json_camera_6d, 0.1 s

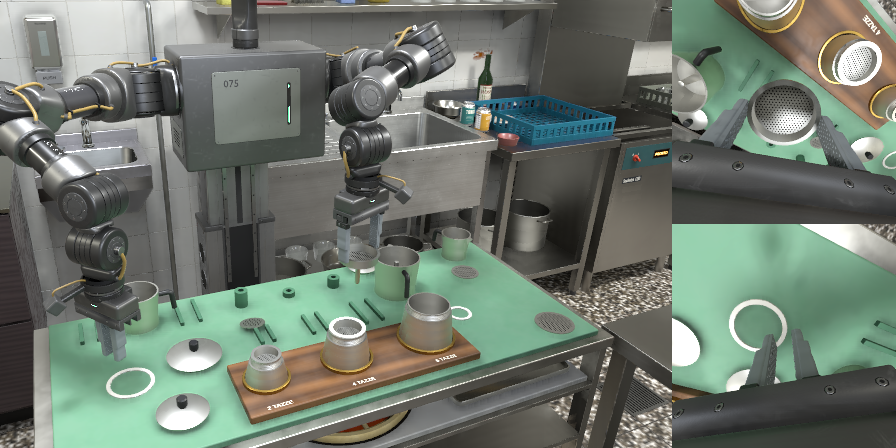R -394 224 1069, -3 91 42, -86 -23 45, 19. L 46 47 1172, -3 91 42, -67 29 -68, 81. Base. Camera 727, 3 -91 -41
{"right": {"position": [-0.394, 0.224, 1.069], "rotation": [-0.505, 0.352, -0.788, -0.863, -0.234, 0.448], "gripper": 0.019}, "left": {"position": [0.046, 0.047, 1.172], "rotation": [0.741, 0.302, -0.599, -0.670, 0.287, -0.684], "gripper": 0.081}, "base": [0.000, 0.000, 0.000]}

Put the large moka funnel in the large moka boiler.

{"right": {"position": [-0.396, 0.225, 1.069], "rotation": [-0.510, 0.343, -0.789, -0.859, -0.241, 0.451], "gripper": 0.019}, "left": {"position": [0.101, 0.054, 1.153], "rotation": [0.837, 0.253, -0.485, -0.546, 0.330, -0.770], "gripper": 0.076}, "base": [0.000, 0.000, 0.000]}
